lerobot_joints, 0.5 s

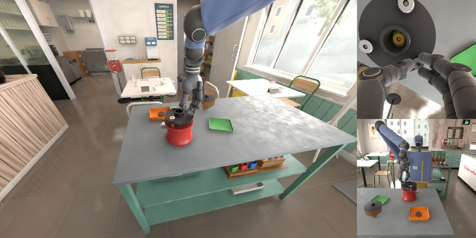R joints 150 23 -138 117 -51 40 -131, 655 -138 1030, 0 0 -100, 58 -81 0, 7, tips 0 -16 176, 15 13 177, -15 14 177. Torso joints 501. Camera 142 -15 1335, 82 -10 -57, -12 -99 0
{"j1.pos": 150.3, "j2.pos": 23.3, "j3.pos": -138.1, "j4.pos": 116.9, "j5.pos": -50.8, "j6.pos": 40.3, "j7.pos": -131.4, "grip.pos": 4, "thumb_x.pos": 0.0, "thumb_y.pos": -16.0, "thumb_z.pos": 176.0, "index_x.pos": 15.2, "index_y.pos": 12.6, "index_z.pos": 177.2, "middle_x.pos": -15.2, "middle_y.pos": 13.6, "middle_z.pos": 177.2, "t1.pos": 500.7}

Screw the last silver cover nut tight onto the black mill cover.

{"j1.pos": 143.5, "j2.pos": 28.4, "j3.pos": -127.7, "j4.pos": 116.0, "j5.pos": -62.8, "j6.pos": 37.3, "j7.pos": -93.1, "grip.pos": 0, "thumb_x.pos": 0.0, "thumb_y.pos": -12.2, "thumb_z.pos": 175.0, "index_x.pos": 15.2, "index_y.pos": 11.0, "index_z.pos": 176.6, "middle_x.pos": -15.2, "middle_y.pos": 10.4, "middle_z.pos": 176.7, "t1.pos": 500.6}
